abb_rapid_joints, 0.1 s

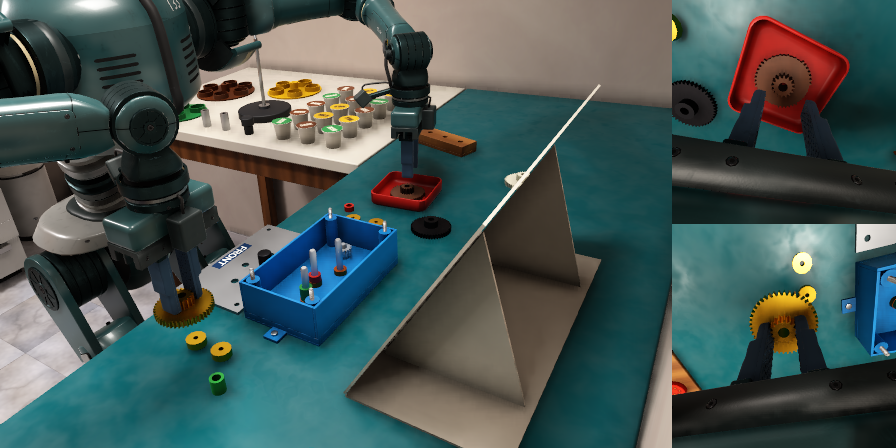R joints 101 59 -104 126 -88 83 -114, 358 -221 121, -1 0 -100, 0 100 0, 23. L joints 89 74 -102 118 -96 79 -119, 377 324 65, 0 -1 -100, -27 96 0, 38. Torso joints 413. Base. Camera 806 -548 487, -50 72 -49, 84 54 -7
T_ROB_R: MoveAbsJ [100.9,59.3,-104.3,126.3,-87.6,82.9,-113.8], vmax, fine, tool0;
T_ROB_R: g_MoveTo 23.0;
T_ROB_L: MoveAbsJ [89.0,73.5,-101.6,118.2,-96.0,78.9,-118.8], vmax, fine, tool0;
T_ROB_L: g_MoveTo 37.5;
Set_torso [412.6];
Set_base [0.0,0.0,0.0];

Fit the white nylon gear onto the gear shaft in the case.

T_ROB_R: MoveAbsJ [101.0,59.2,-104.2,126.2,-87.5,83.0,-113.8], vmax, fine, tool0;
T_ROB_R: g_MoveTo 15.2;
T_ROB_L: MoveAbsJ [90.7,72.8,-99.3,111.9,-92.8,81.7,-123.4], vmax, fine, tool0;
T_ROB_L: g_MoveTo 42.8;
Set_base [-0.1,0.0,0.0];
